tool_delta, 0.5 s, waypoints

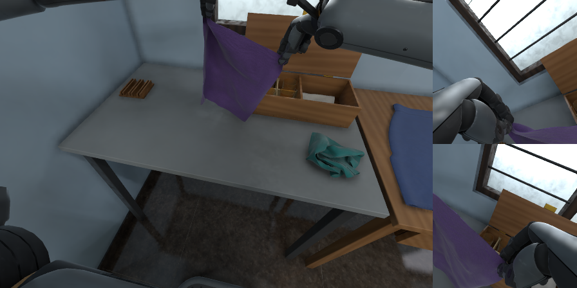R 176 235 506, -26 96 12, 18 -7 98, 0, tips 18 46 120, 24 57 124, 6 51 121, -14 43 56. L -19 140 561, -5 96 28, 12 29 -95, 0, tips 16 -46 121, 24 -54 124, 6 -48 121, -14 -43 57. Base. Head 12 49. Camera 509, 0 75 66, 100 0 0

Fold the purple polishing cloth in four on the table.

R471512458498475495500t502516492i499487495m500494497r500500500 L513508535492503511500t504482491i499513494m500506497r500500500 B500500500 E500499
